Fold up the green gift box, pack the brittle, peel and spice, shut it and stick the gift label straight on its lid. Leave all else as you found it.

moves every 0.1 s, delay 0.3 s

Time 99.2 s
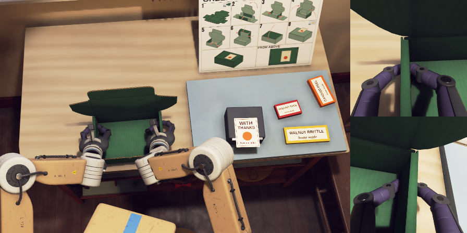C568 R493839377504564576597478513004t500482645i500502645e524755320 L437838373492563577600501509003t500508645i500488646e401758311

hold
hold
hold
hold
hold
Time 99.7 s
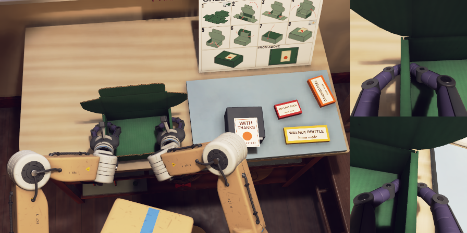C568 R499839380503564576597478514004t500482645i500502645e533755323 L443838374492563577599500510003t500508645i500488646e410758313

R500499499
Re498500499
Le501499499
hold
R501499499 L501499499
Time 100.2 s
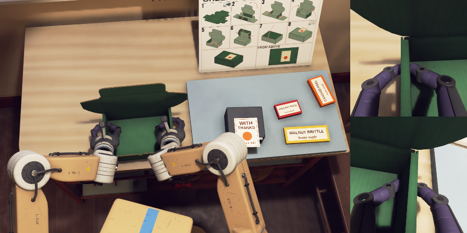C568 R499839380504564576597478514004t500482645i500502645e533755324 L443838374492563577599500510003t500508645i500488646e410758314

R503503499 L502503499
R505507498500501500500 L504508499501501500500
R505507498 L504508499
R502506499 L502506498
L500503498
